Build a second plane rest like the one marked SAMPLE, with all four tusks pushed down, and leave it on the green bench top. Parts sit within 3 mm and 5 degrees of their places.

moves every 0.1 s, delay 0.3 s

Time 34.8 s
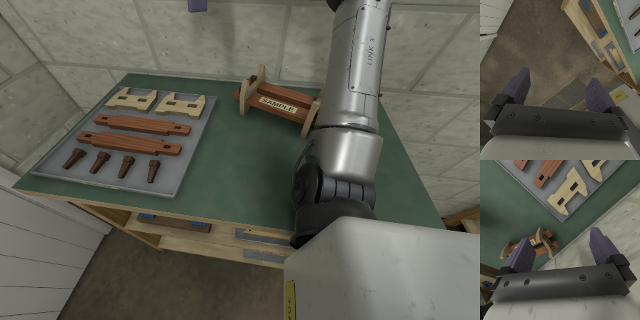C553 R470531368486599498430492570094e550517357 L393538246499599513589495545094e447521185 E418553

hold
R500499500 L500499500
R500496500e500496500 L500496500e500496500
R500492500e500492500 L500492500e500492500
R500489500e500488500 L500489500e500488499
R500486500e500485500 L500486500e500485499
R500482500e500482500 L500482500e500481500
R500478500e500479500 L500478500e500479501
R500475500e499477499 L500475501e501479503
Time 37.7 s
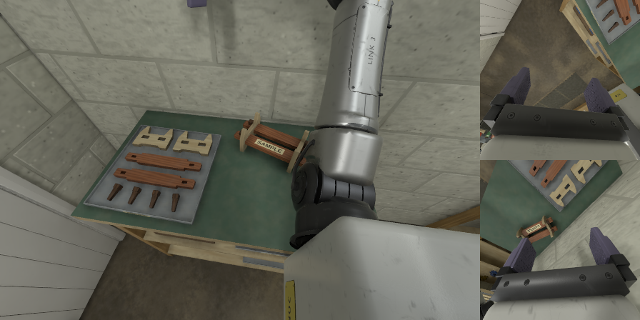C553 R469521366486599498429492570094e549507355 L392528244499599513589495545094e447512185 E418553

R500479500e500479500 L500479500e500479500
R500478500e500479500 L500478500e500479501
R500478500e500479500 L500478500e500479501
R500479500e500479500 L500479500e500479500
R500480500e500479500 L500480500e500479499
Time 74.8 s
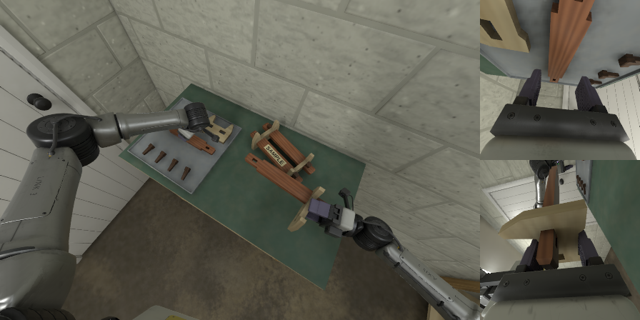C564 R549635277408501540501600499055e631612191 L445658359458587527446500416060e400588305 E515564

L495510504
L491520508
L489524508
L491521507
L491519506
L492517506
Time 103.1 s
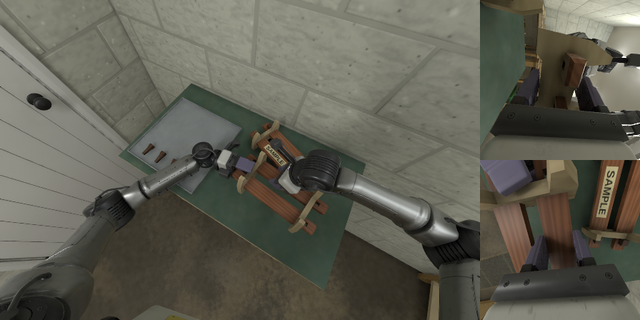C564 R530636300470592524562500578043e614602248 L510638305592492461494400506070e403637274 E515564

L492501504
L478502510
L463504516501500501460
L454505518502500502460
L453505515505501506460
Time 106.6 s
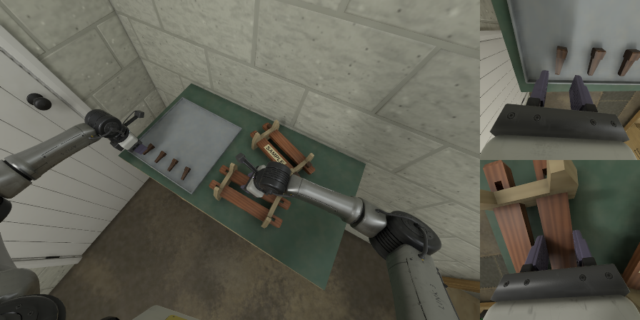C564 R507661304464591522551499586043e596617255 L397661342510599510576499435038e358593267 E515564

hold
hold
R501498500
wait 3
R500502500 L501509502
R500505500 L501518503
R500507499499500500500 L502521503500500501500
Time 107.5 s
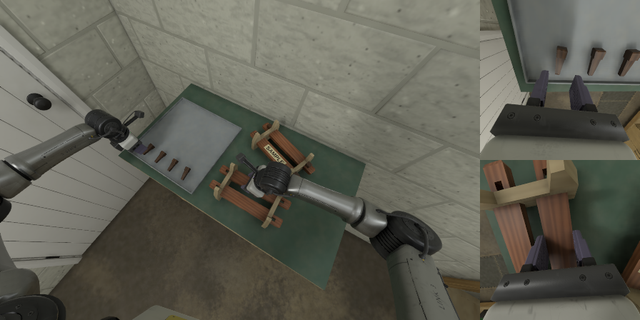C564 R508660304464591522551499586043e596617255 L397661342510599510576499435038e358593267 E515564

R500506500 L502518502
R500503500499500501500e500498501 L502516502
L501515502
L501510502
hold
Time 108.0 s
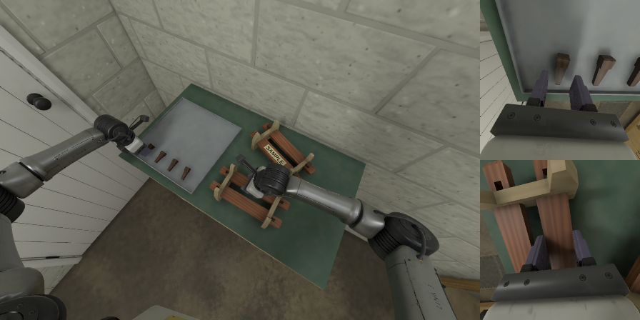C564 R507663304464591521551500586043e596618254 L398669343509599510576500435038e360597268 E515564

hold
L500499500
hold
hold
R500499500500500500513 L500500500500500500462
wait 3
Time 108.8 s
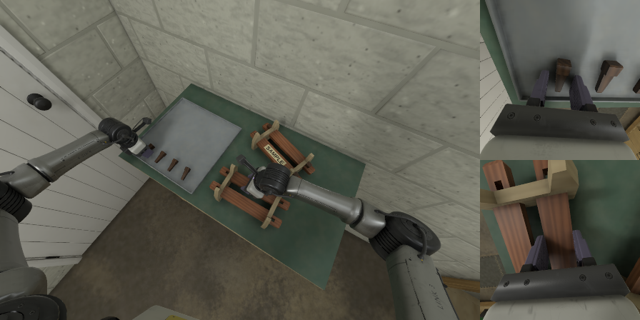C564 R508663304463591521551501586043e596617254 L398673344509599510576500435038e362599269 E515564

hold
hold
hold
hold
hold
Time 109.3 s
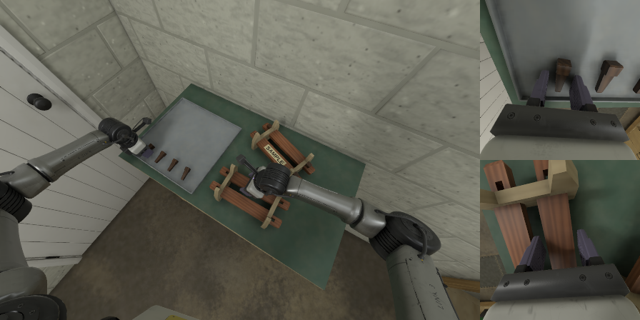C564 R508663304463591521551501586056e596617255 L398673344509599510576500435038e362599269 E515564

hold
hold
hold
R503493499
R508481496
R513468493
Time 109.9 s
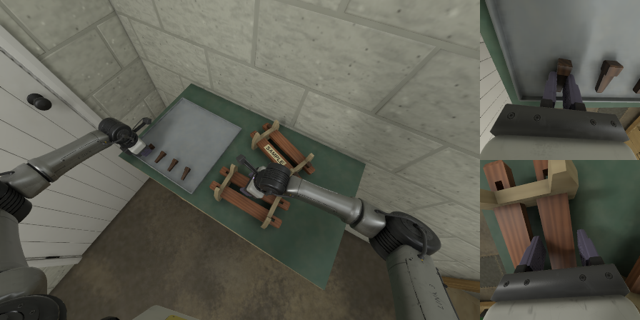C564 R508663304463591521551501586056e596617254 L398673344509599510576500435014e362599269 E515564

R516461491
R516462491499500499500
R514467492
R509478495
R503490498
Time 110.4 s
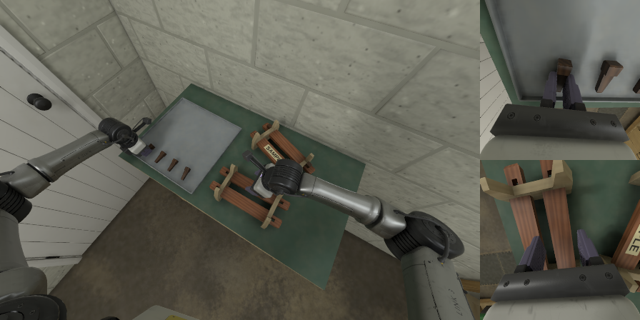C564 R513649301463591521551500586056e602612254 L398673344509599510576500435014e362599269 E515564

hold
hold
hold
hold
hold
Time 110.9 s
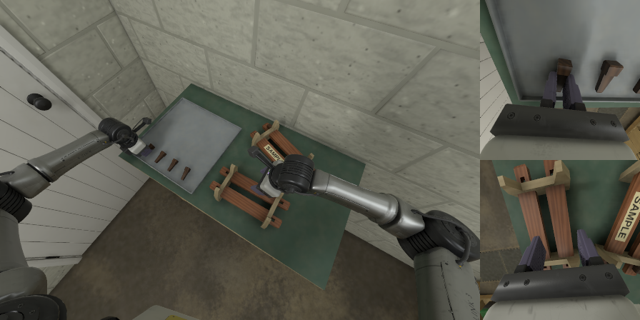C564 R516642299464591520551501586056e606607254 L398673344509599510576500435014e362599269 E515564

R500501500
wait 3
R496498512496502503480 L504484500501500499500
R492496525492504506500 L511470500503501498500
R487492537489506509500 L527469501507504497500
R486492540487506510500 L544480500509507495500
R486491542486506510500 L556488498511508493500
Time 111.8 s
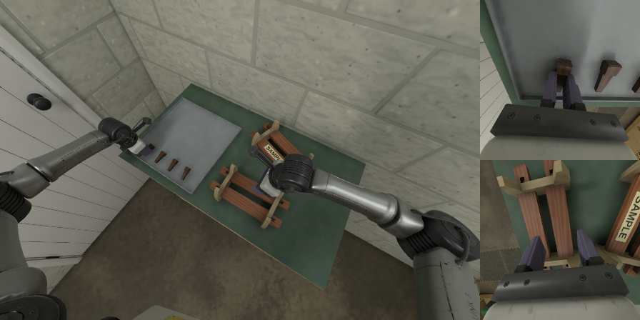C564 R516642300463591519552503586056e605607254 L399671344510599511576500435014e361598269 E515564

R486491544486507510500 L558489499513508492500
R485490545487507510500 L557490499513508492500
R485491544487507510500 L557490499513508492500
R486491543487507510500 L558489499513508493500
R486492541487506509500 L558489499513508493500e516516511
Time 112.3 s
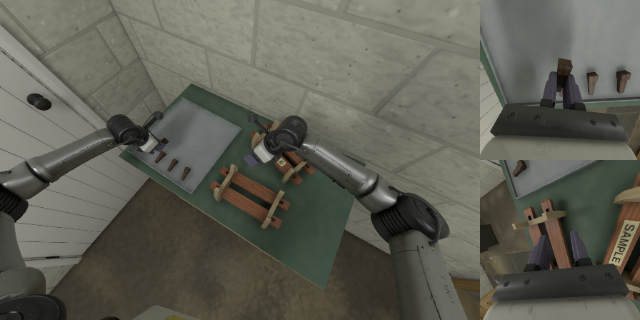C564 R509638321449586502557532575036e592606265 L421660344520594526569505428014e362598269 E515564

R489493534489505507500 L558489499513508493500
R491494526492504506500 L557488499513508492500
R496497514 L557489498512508492500
R499500505499501501500 L558489498513508493500
L556489498513508493500
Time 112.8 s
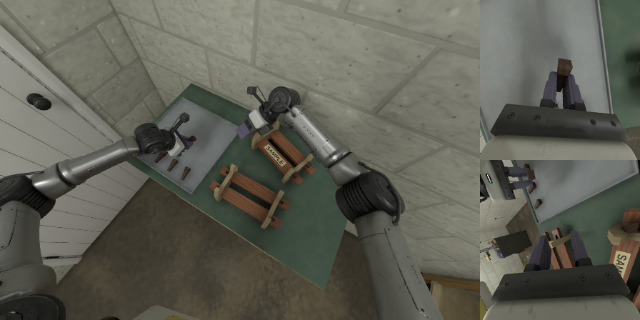C564 R501633343435575489557558558036e570601276 L451654343537582543559515421014e369607274 E515564

L553489498512508493500
L545491498510506494500
L535493498508505496500e521512506
L519496499e511505504
L506498500502501499500e503501502
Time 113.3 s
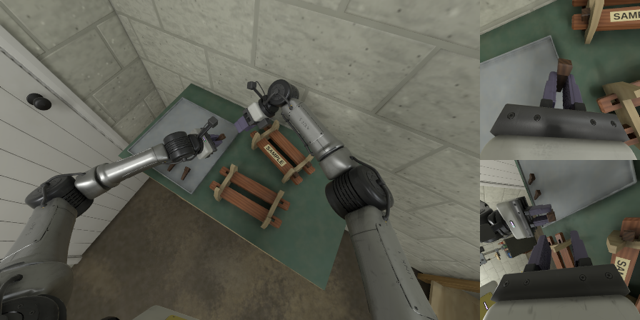C564 R500632346432572488556562555036e566599277 L481648342554565553550526417014e384619279 E515564

hold
hold
hold
hold
hold
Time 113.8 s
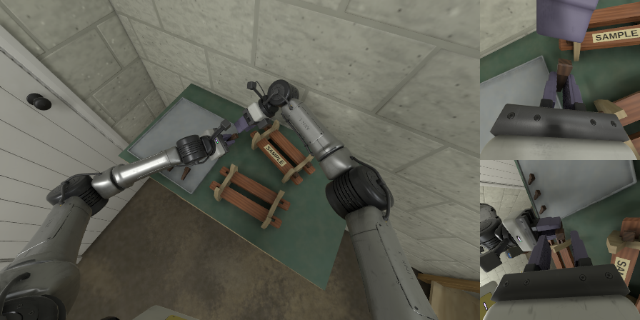C564 R500632346432572488557562555036e566599277 L490646342559559556547531417014e390623281 E515564

R493506498
R487511497501501500500
R485513496
R488511497501500499500
R490510499
R491508499
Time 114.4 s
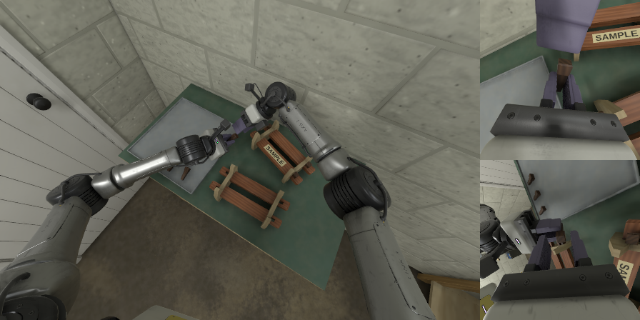C564 R498634346432572489557562555036e564601277 L490646342559559556547531417014e389623281 E515564

R495506499
hold
hold
R500499500500500500464
hold
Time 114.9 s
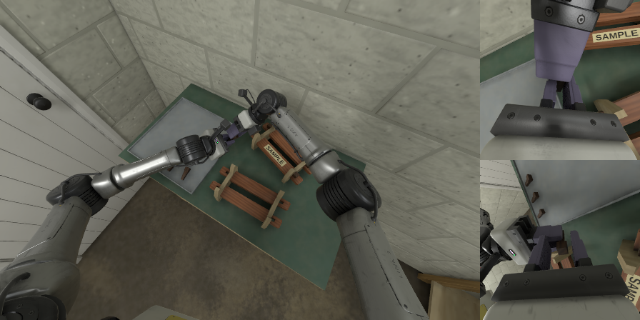C564 R493639345433573490557561555036e561603277 L490646342559559556547531417014e390623281 E515564

hold
hold
hold
hold
L500501501
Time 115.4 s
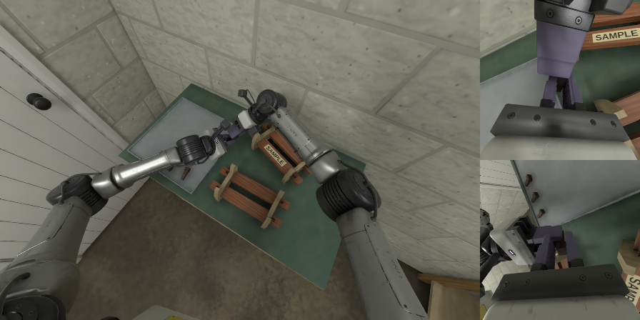C564 R493639345433573490557561555017e561603277 L490645342559559555547531417014e389623281 E515564

hold
hold
L500501501499500500523
hold
hold
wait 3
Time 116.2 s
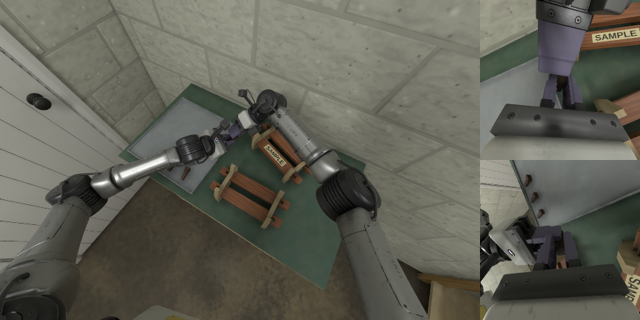C564 R493639345433573490558560555016e561603277 L490645342559559555547530417014e389622281 E515564

hold
hold
L495495495
L485486487
L472485483497498502500
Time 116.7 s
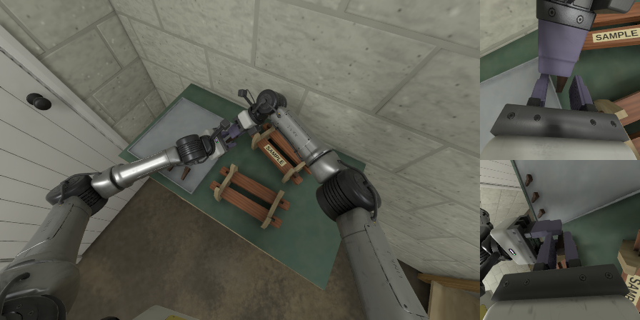C564 R493639345433573490557561555016e561603277 L490646342559559555547530417037e389622281 E515564

L460493486493494504500
R503496499501499499500 L454503491489492506500
R509487497501498496500 L453510496487490506500
R508485492502496492500 L454513498486490507500
R500490486503493488500 L454514499486490507500
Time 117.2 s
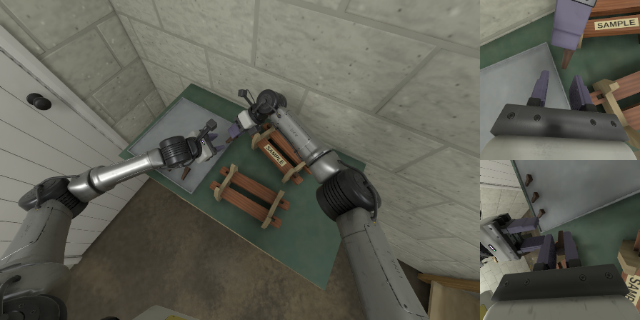C564 R493639345433573490557561555016e561603277 L477641336554565554551527418037e380617277 E515564

R491497481504491485500 L453513499486490507500e480478492
R489498480504491484500 L453513499486490507500e482478493
R490499480504491484500 L454513499486490507500
R490498480504491484500 L454514498486490507500
R489498480504491484500 L453514497486489507500
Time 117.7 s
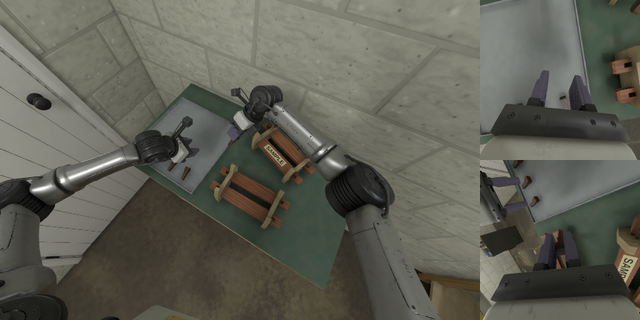C564 R493634338449585488561546565016e565598278 L452648335536583544563513423037e368607272 E515564

R489497481504492484500 L454513498486490507500
R489497481504492484500 L455512498486490507500
R489497480505491484500 L457511498487490507500
R489500480504491484500 L462510498489491506500
R491505481504492485500 L469508498491493505500
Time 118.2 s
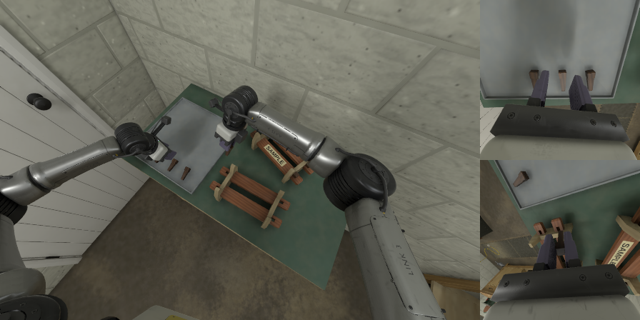C564 R488633328478597489560522577016e561591281 L428655334518595526575503434037e361598268 E515564

R493513485503493488500 L479506499494496503500
R497523489502495492500 L490503500
R500530494501498496500
R501532497
R501524498
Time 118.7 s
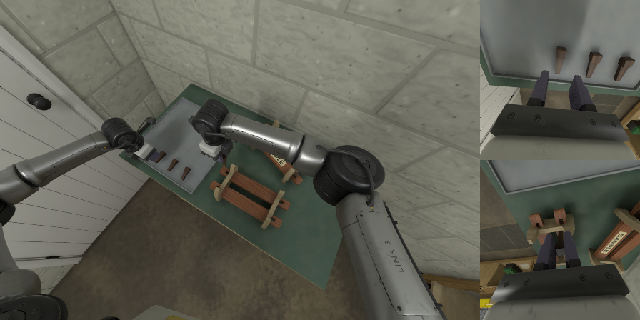C564 R483637319505600495551502586016e553586283 L412660333508599511583500444037e358595266 E515564

R501512499500500500500
hold
hold
hold
hold
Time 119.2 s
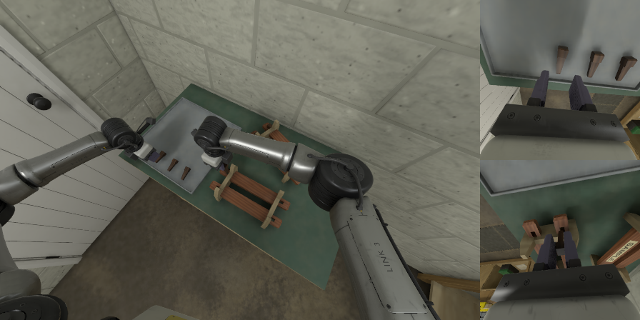C564 R483648317507600496551500586016e552592281 L412660333508599511582500443037e358595266 E515564

R501504501500500499500
R503508501
R502511500500500499500
R501510500
R500511500
R501513500
R502517499
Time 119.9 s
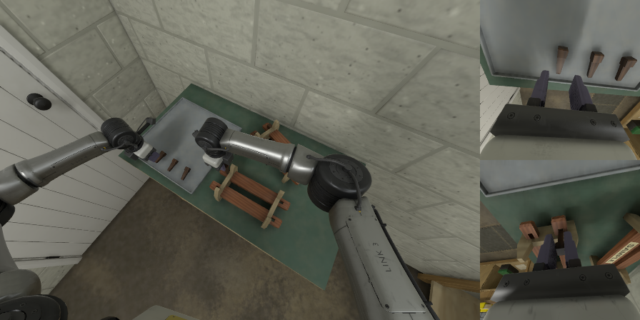C564 R484651318508600496551500586016e552593281 L412660333508599511582500443037e358595266 E515564

R503519499 L500500499499500500500
R503518499
R502515499
R501510500
R501506500
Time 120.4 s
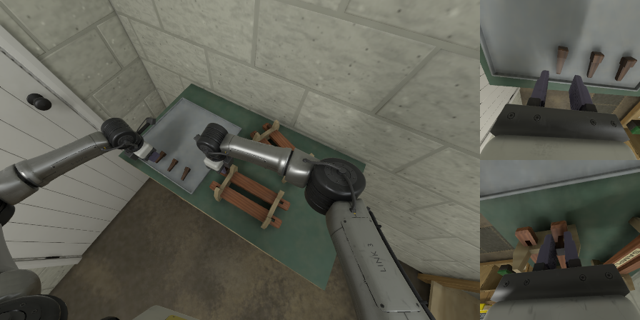C564 R484657317508600495551500586016e551596280 L412660333508599511582500443037e358595266 E515564

hold
hold
R501505500
R501506499
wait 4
R501506499
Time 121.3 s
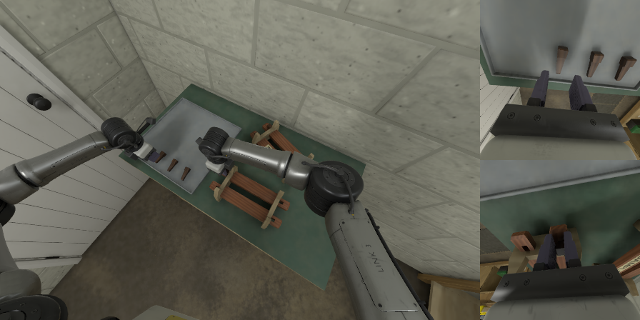C564 R485660317508600496551499586016e551598279 L412659333508599511582499443037e358595266 E515564

hold
hold
hold
R501501500
R501497500
R501496500
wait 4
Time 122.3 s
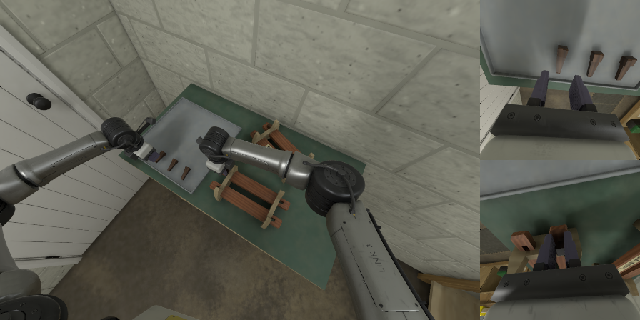C564 R485659317508600496551499586016e551598280 L412659333508599511582499443037e358595266 E515564

R500501500 L501511502501500500500
R500502500 L502520503
R500501500499500499500 L503523503
L502520503
R500500500 L501519502
L501517502
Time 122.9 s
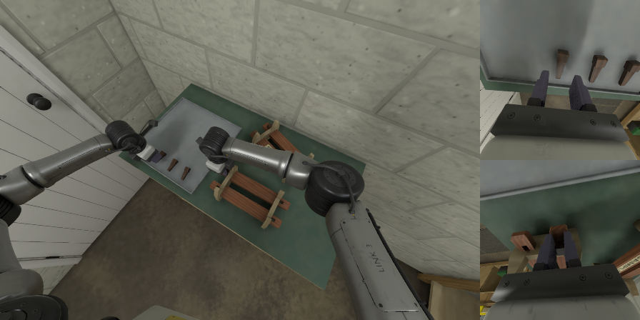C564 R485660317508600496551500586016e551598280 L413665334508599511582500443037e359597266 E515564

L501510501
hold
hold
hold
R500500500500500500513 L500500500500499500462
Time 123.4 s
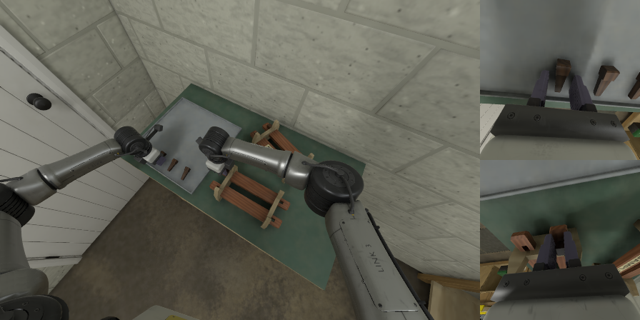C564 R485660317508600495551500586016e551598280 L413672335508599511582500443037e362602267 E515564

hold
hold
hold
hold
hold
hold
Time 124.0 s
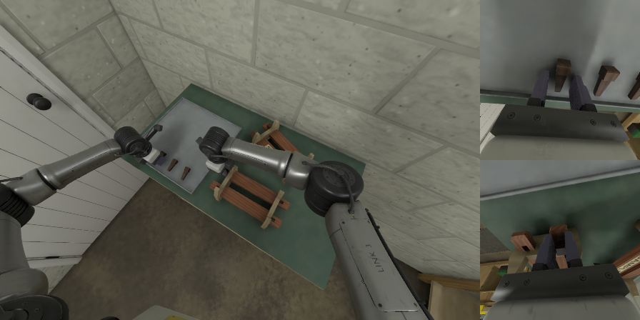C564 R485660317508600495551500586023e551598280 L413672335508599512583500444037e362602267 E515564

hold
hold
hold
R500494500
R499484500
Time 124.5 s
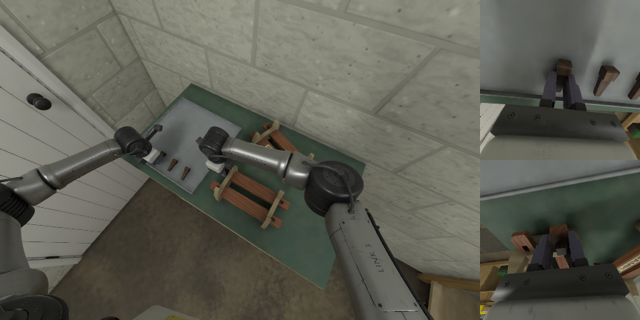C564 R485660317508600495551500586029e551598280 L413672335508599512583500444015e362602267 E515564

R499475501
R498470501
R498471501
R497475501501500500500
R499483501
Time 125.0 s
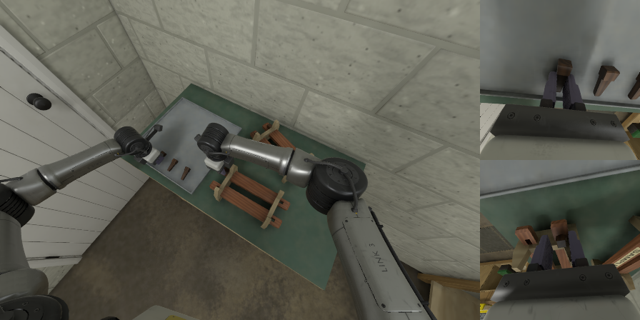C564 R485654317508600495551500586029e552595281 L413672335508599512583500444015e362602267 E515564

R499492500
hold
hold
R501498499498504503506 L503484499501502500500
R501495498497508506500 L509470497503503498500
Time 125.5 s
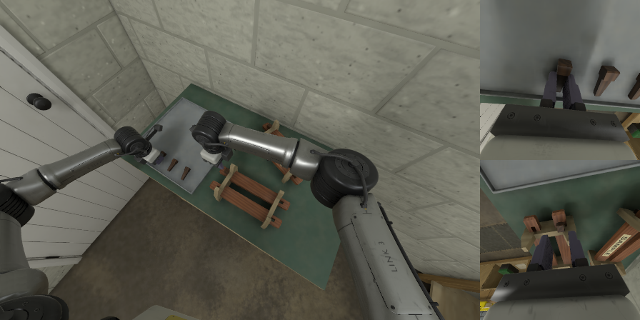C564 R484643318508600497551499586029e552589282 L413672335508599512583500444015e362602267 E515564

R502492497496511509500 L521469494506506494500
R502491495496512511500 L532478490508510490500
R503491494495513512500 L539484487510512489500
R503491496495514512500 L540486488510512489500
R502490496495514512500e520514492 L540487488510512488500
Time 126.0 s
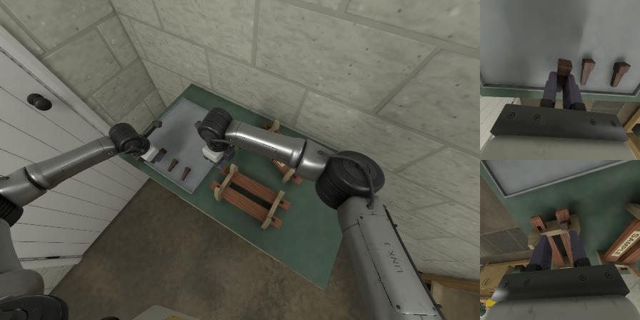C564 R484641317498600492560508579035e556590282 L419662333514598517579499439015e360598266 E515564

R502490495495514513500 L540487487510513488500
R502490495495514513500 L540488486510513488500
R503490496495514512500 L540487486511512488500
R503489497495514512500 L540486486511512488500e503506501
R502489497495513512500 L540487486510512489500
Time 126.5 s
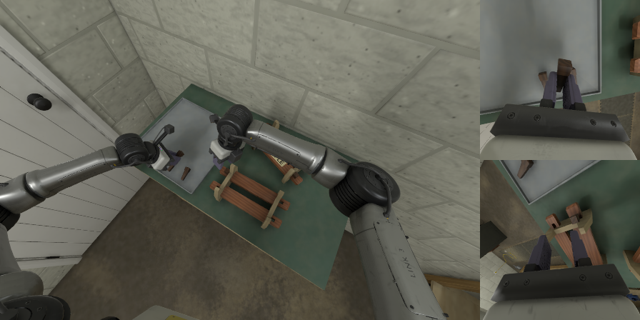C564 R485636314473595487574530560035e567597278 L440655326538588528563497422015e358598264 E515564

R502490497495513512500 L539486487510512489500
R502491497496512511500 L539486486510512489500
R501493497497510509500 L538487486510512489500
R501494498497507506500 L536488487510511489500
R501497499498504504500 L530489489508509491500
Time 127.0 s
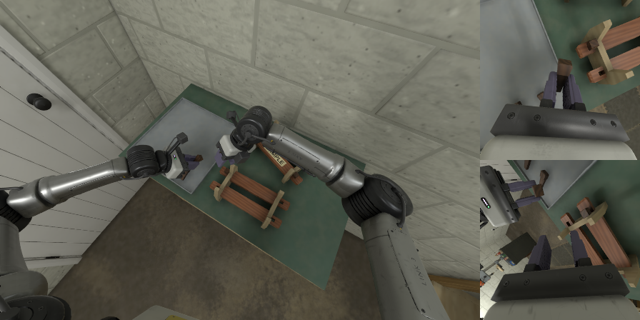C564 R487630312450586488578551538035e576603273 L461648319562571533544503410015e361603265 E515564

L523491491506507493500
L512495495503505496500
hold
L500500501500500500500
hold
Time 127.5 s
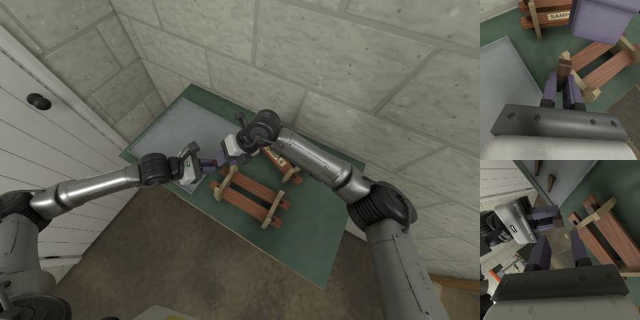C564 R487628311442581490576558529035e580606270 L477642313577556530530510405015e366611266 E515564

L500500500
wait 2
R495507499501501500500
R490515497502502500500
R488517496
R490514497501501501500
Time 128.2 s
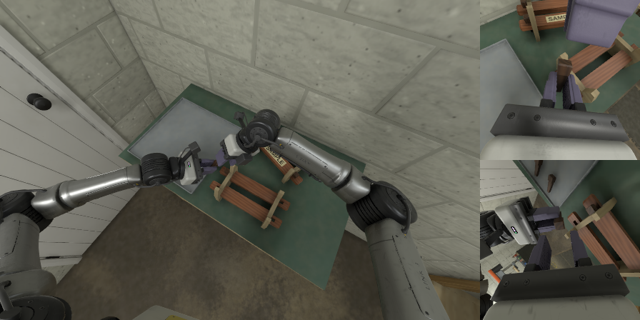C564 R487628312442581490576558529035e580606270 L477642313578556530529510405015e366611266 E515564

R492511500
R493510499
R495507499
hold
hold
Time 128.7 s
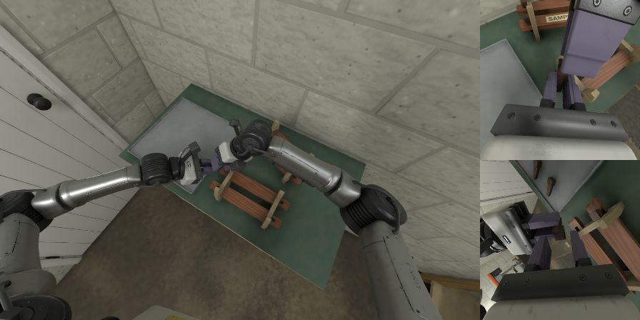C564 R482635310441580494576558529035e577610269 L477642313578556530529510405015e366611266 E515564

R500499500500500500464
hold
hold
hold
hold
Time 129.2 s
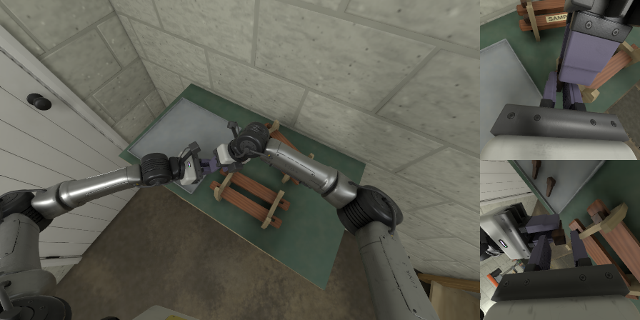C564 R481637310441580494576558529035e576611269 L477642313578556530529510405015e366611266 E515564

hold
hold
R500500500
hold
hold
L500501500500500500523
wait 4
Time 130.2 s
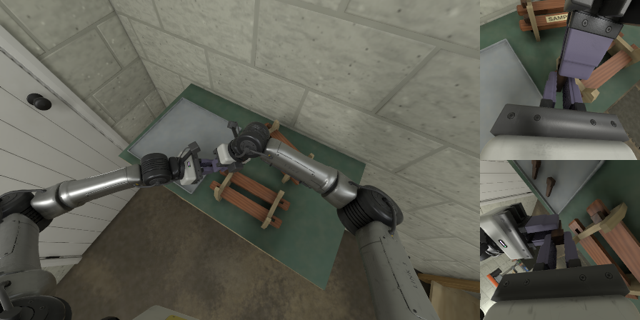C564 R481637310441581494576558529016e576611269 L477642313578555530529510405015e366611266 E515564

hold
hold
hold
L494495498
L482487493
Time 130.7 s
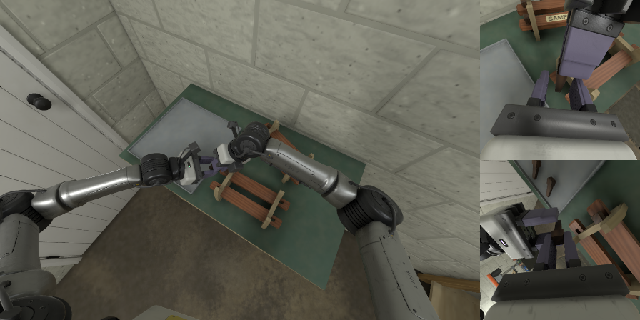C564 R481637310441580493576558529016e576611269 L477642313578555530529510405038e366611266 E515564

L473486492498497502500
L472494495494492505500
R507495499500499499500 L478503499491489507500
R520486497502497497500 L483509501490487508500
R532484492504493495500 L487511503491487509500e501501501
R540491485505489492500 L489513503491487509500e503503503
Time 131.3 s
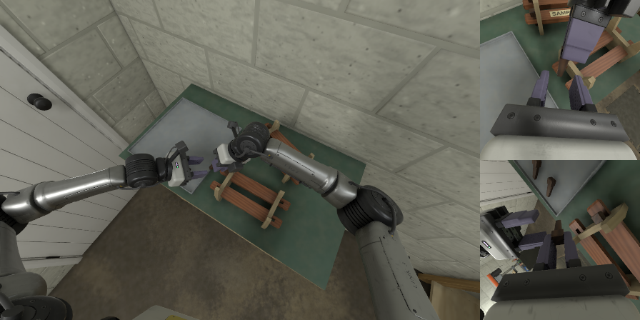C564 R481637310441580493576558529016e576611269 L467638310574559532534508406038e359602262 E515564

R542498480506487489500 L488513503490488509500
R542501479507486488500 L487513503490488508500
R542501480508485489500 L487512503491487508500
R542501480508485489500 L487512502491487509500
R543501479507485489500 L487512502490487509500
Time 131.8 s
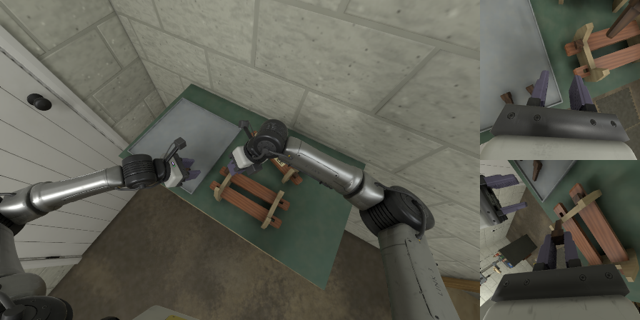C564 R497632305451587492577547544016e589605267 L460644311556575535554499416038e359603262 E515564

R542500480507486489500 L487512502490487509500
R542500480507486488500 L487512502490487508500
R542500480507486488500 L488512501491488508500
R541502481507486489500 L486512502491488509500
R539506483507487490500 L487512502490487509500
